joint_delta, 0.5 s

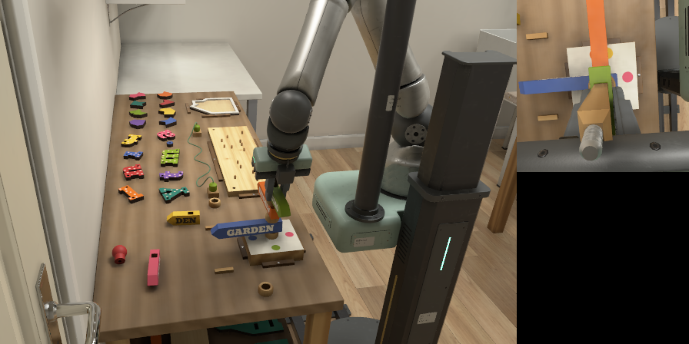R joints -64 26 61 123 -42 62 -30, -65 362 150, 30 -1 -95, 0 -100 1, 19. Torso joints 477. Base. Camera -915 607 679, 86 -21 -48, -21 -98 4

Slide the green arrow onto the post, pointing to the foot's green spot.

R500500500500500500500521
